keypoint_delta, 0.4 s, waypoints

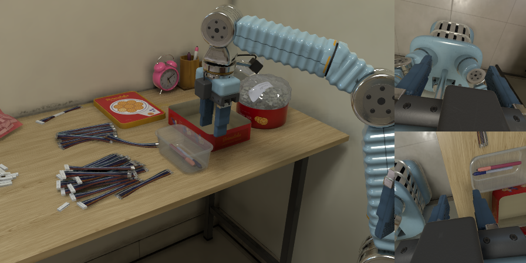R 46 421 853, -4 100 6, -57 -7 82, 42. L 273 343 381, 0 100 0, -57 0 82, 94. Camera 566, 1 46 89, 100 -3 0

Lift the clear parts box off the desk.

R485513520497501504497499504 L501501499
